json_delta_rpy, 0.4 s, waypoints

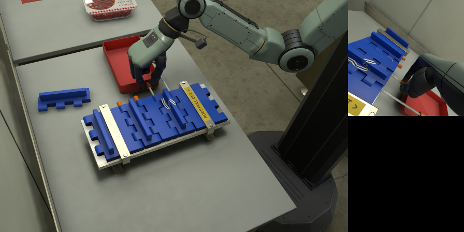R 595 -273 77, 0 1 -100, 99 -13 0, 0, tips 21 41 148, 22 67 150, 8 53 80, -13 48 72. Camera 968 327 822, -39 -48 -78, -83 55 8

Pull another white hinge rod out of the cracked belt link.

{"arm": {"position": {"x": -11.0, "y": -83.2, "z": -0.2}, "rotation": {"roll": -0.5, "pitch": -0.2, "yaw": -0.5}, "thumb": {"thumb_x": 0.2, "thumb_y": 18.0, "thumb_z": -6.0}, "index": {"index_x": 3.3, "index_y": -19.5, "index_z": -7.8}, "middle": {"middle_x": 0.0, "middle_y": 0.5, "middle_z": -4.0}, "ring": {"ring_x": 0.0, "ring_y": 1.2, "ring_z": -3.5}}}
